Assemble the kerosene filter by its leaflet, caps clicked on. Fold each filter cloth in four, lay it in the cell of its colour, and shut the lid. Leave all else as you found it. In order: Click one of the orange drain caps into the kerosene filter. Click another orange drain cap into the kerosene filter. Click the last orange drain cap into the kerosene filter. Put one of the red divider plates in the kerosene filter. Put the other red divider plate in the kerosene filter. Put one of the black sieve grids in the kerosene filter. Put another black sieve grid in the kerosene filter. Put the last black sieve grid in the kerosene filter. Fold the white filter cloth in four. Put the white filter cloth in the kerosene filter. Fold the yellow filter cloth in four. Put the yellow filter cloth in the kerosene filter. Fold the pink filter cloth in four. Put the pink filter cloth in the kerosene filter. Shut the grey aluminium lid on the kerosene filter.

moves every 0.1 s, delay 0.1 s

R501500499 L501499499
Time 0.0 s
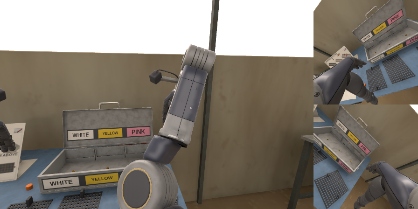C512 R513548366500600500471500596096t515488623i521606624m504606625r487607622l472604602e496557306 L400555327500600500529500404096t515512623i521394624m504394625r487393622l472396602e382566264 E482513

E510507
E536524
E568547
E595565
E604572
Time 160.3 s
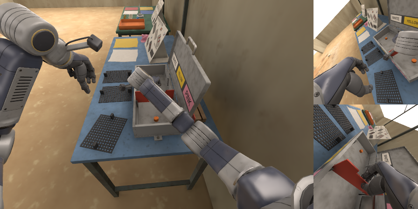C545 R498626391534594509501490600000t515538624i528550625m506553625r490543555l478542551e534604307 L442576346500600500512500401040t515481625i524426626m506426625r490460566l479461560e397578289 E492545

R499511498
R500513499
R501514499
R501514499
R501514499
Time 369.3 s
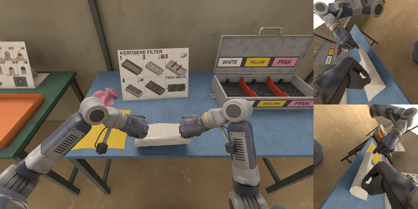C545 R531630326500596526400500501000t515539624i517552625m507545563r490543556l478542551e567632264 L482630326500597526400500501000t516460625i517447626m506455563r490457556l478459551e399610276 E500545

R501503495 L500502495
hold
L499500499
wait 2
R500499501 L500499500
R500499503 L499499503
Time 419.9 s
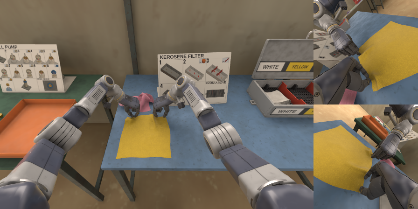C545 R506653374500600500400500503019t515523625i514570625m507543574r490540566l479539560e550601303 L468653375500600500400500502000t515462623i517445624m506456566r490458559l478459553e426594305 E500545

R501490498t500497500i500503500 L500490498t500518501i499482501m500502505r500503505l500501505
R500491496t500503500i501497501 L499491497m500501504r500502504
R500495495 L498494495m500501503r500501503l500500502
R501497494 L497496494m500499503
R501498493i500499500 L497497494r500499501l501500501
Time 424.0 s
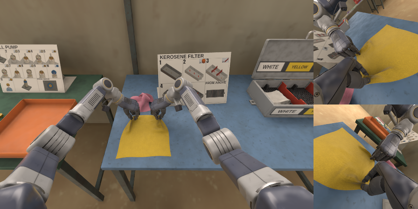C545 R502653371500600500400500502000t515535625i517549625m507543573r490540566l479539559e550605301 L468653371500600500400500501000t515459625i516442626m506456575r490460566l479460560e420599302 E500545

Rt503525491m500500497r500500497 Lt500495498i500505499
Rt503528489i504477488m500500497r500500497l501501497 Lt502487495i502514496m500500497r500500498l500500498
R500500498t503529488i505474486m500500497 L500500498t503479490i504522491r500500497
R500498497501499500500i505473486m500500497r500500497l500500498 L499498497t503473487i504526488m500500497r500500497l500500497
R499494495502499500500m500500497r500500497l500500498 L497494495501499500500i505525488m500500497r500500497
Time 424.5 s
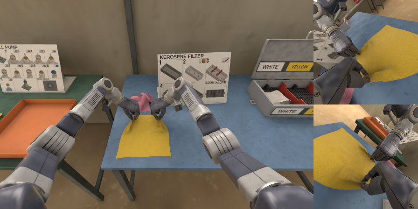C545 R502653371500600500400500502000t515537625i517550625m507543568r490540561l479540554e550605301 L468653370500600500400500502000t515458625i516443626m506456572r490460564l479460558e420599301 E500545

R498489493502499500500m500500497l500500498 L496489493502499500500m500500497r500500497l501500498
R498485491503499500500m500500497r500501498l500501498 L496485491503499500500m500500497r500500497l501499498
R499483490503498501500m500501498r499501498 L496484489503498500500m500500497r500500497l501499498e484501491
R499483488503498501500m500501498l500501499 L496483488503498500500m500500497l500500498
R499484487504499500500m500501499r499501499l500501499 L497483488504499500500m500500497r500499497l500500498
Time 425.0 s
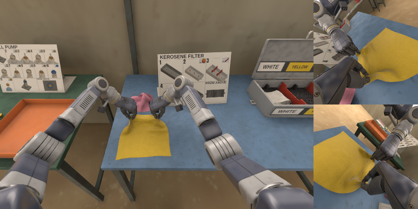C545 R501646367499600505400500499000t515537625i517551625m507544564r490541557l479540552e552609298 L465646367500600505400500499000t515458625i516443625m506456567r490460560l479459554e414601297 E500545

R501485486504500500500m500501499 L498484486504500500500m500500497l500500498
R502485485503500500500r500502499 L499485484504500500500m500500497l500499498
R501486483503500500500l500501500 L499487483503500500500m500499498r499499499
R502487483504500500500 L500487482503500500500l500499499
R502489482504500500500 L500488482504500500500m500499499r500499499
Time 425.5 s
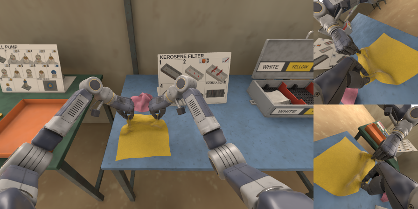C545 R501638360500599512400500499000t515538625i517551625m507545563r490543556l478542551e555615293 L464638359500599512400500498000t515458625i516443626m507455563r490459557l478459552e406604290 E500545

R502490481503500500500 L500490481504500501500r500498499
R502491481503499500500 L500491481503500501500
R502492482503500500500 L500492481503500500500
R502494484503500500500 L500493484503500500500
R502495486502500500500 L500495487e494502492
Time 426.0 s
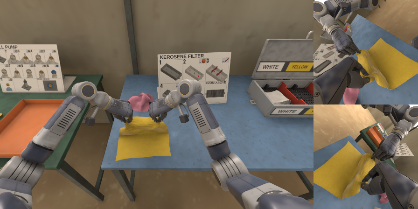C545 R501633351500598519400500498000t515538625i517551625m507545563r490543556l478542551e557620287 L464633350500598519400500498000t515458625i516443626m507455563r490457556l478458551e402608282 E500545

R502496491 L500496491501500500500e495499495
R502498495 L500498494
R502499497500500500500 L500499497
hold
hold
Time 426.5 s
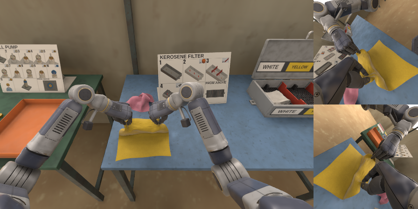C545 R502632347499598521400500498000t515538625i517551625m507545563r490543556l478542551e558623284 L464632346500598521400500498000t515458625i516443626m507455563r490457556l478458551e400609279 E500545

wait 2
R501497500501500500500 L500496501501500501500
R501493501502501500500 L500492502502500501500
R501486502503501500500 L499486503503501500500
R501479503505501500500 L499480505504502500500
R502472505506502500500 L500473508506502500500
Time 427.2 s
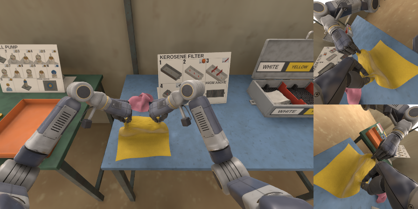C545 R502628348499597524400500499000t515538625i517551625m507545563r490543556l478542551e558622285 L464628348500597524400500499000t515458625i516443626m507455563r490457556l478458551e399608280 E500545

R502468508507502500500 L500468510507502500500
R502465511507502500500 L500466513507501501500
R503465513507501500500 L500465515507501501500
R503466516506500500500e503479520 L501466517507500500500e499478516
R503467518506500500500 L501467518506500500500
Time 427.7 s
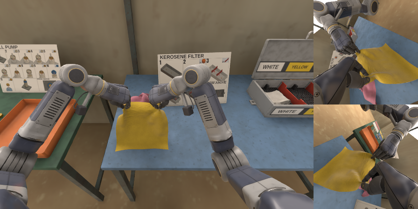C545 R502610354500593536400500502000t514538625i517551626m507545563r490543556l478542551e558616292 L465611355501593536400500502000t515457625i516443626m507455563r490457556l478458551e399600286 E500545

R504469519505501500500 L501467520505500500500
R504471520504500500500 L501470520504500500500
R504475518503500500500 L501475518504500500500
R503480515502500500500 L501480515
R502486510502500500500 L500485511
